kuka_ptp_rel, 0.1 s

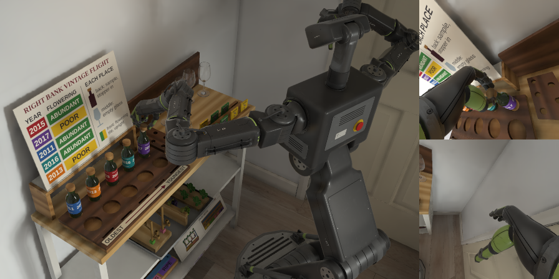R joints 102 78 -61 129 -96 104 -119, 365 -331 331, 0 0 -100, 96 -27 0, 96, tips 15 -12 123, 21 106 124, 4 106 125, -13 107 122, -28 104 102. L joints 100 81 -102 119 42 -83 82, 460 459 171, 10 18 -98, -74 -64 -20, 21, tips 14 -28 124, 24 -63 125, 7 -65 125, -10 -42 56, -22 -41 51. Torso joints 432. Base. Camera -748 1101 1256, 60 -47 -65, -59 -81 4

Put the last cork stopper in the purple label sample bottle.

L: PTP_REL {A1 0.06, A2 0.09, A3 0.34, A4 -0.89, A5 1.59, A6 0.64, A7 -0.80}
L: GRIP(5.4)
